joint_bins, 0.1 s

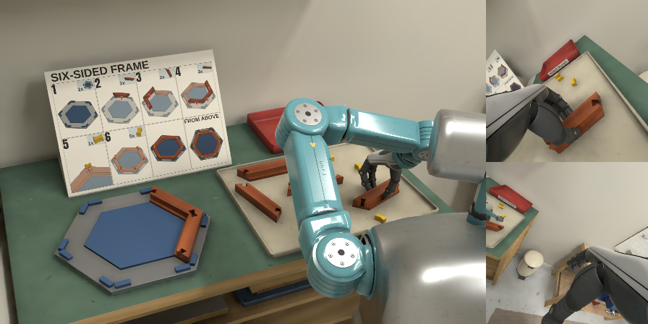R joints 165 68 -80 110 109 -115 47, 371 -333 300, 0 0 -100, 100 0 0, 96, tips 15 -12 123, 21 106 124, 4 106 125. L joints 130 13 -101 107 81 -102 129, 519 57 32, 1 0 -100, -78 -62 0, 27, tips 15 -26 125, 21 -67 126, 4 -67 126. Torso joints 143. Base. Camera -648 448 891, 83 -4 -56, -3 -100 3

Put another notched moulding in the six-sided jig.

128 128 128 128 128 128 128 255 128 128 128 128 128 128 128 128 128 128 128 128 128 128 128 128 28 129 121 126 128 131 127 128 128 127 128 128 128 128
